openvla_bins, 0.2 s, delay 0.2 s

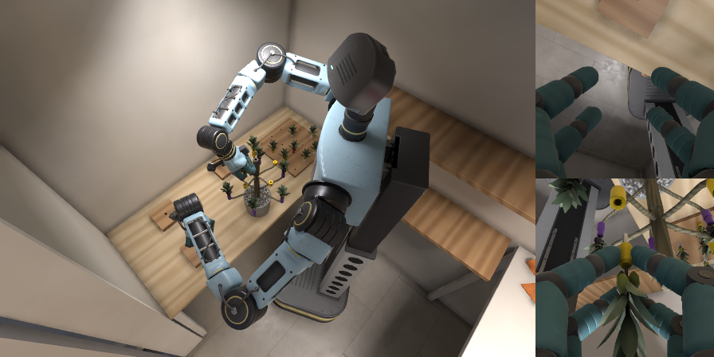R -67 -28 1010, 40 38 83, -32 -79 52, 4, tips 19 -9 130, 19 11 130, -19 5 128, -19 -6 128. L -225 204 1013, -1 56 83, 31 -79 53, 39, tips 19 28 131, 19 -28 131, -19 -28 131, -19 28 131. Base. Camera 1201, 1 -56 -83

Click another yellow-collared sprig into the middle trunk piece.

128 128 128 128 128 128 0 128 121 132 128 136 133 128 136 133 128 121 132 128 128 128 128 128 128 89 128 128 128 128 128 128 128 128 128 128 128 128 128 128 128
